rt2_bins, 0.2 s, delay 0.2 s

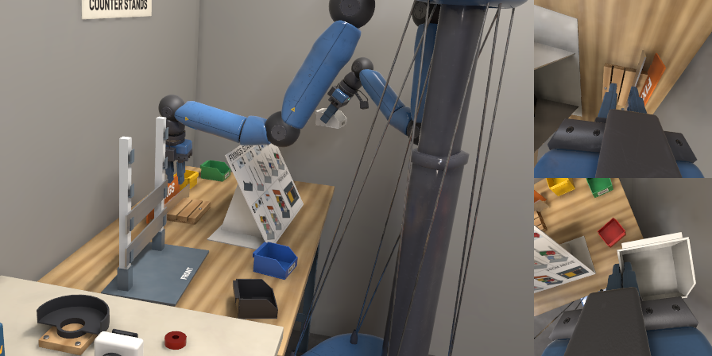R 422 -216 286, 47 15 -87, 29 -96 -1, 7. L 506 404 152, 7 -16 -98, 86 50 -2, 23. Base. Camera -751 1467 695, 62 -73 -30, -74 -66 8

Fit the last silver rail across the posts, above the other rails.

0 128 128 128 128 128 128 255 149 106 108 128 128 128 194 128 128 128
